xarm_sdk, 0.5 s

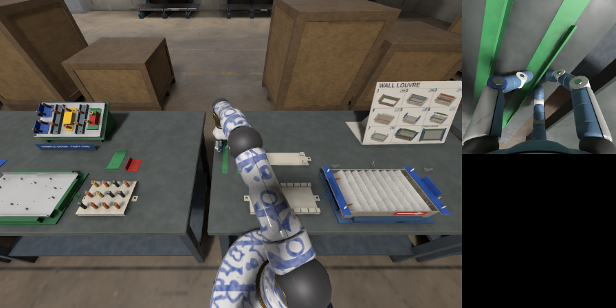R 662 196 868, 1 1 -100, 1 100 1, 24, tips 0 -20 147, 17 10 146, -17 10 146. Base. Head 0 49. Camera 18 151 1546, 66 0 -75, 0 -100 0
arm.set_servo_cartesian([661.6, 196.3, 868.5, 179.6, 0.4, 179.6])
arm.set_gripper_position(141)
arm.move_thumb(0.0, -20.3, 146.9)
arm.move_index(17.1, 9.8, 146.3)
arm.move_middle(-16.7, 9.5, 146.2)
base.move(0.0, 0.0, 0.0)
head.move(0.1, 48.7)

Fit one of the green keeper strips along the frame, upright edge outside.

arm.set_servo_cartesian([661.5, 196.4, 868.7, 179.6, 0.4, 179.6])
arm.set_gripper_position(36)
arm.move_thumb(0.0, -10.0, 146.3)
arm.move_index(9.4, 5.8, 146.5)
arm.move_middle(-10.0, 6.1, 146.3)
base.move(0.0, 0.1, 0.0)
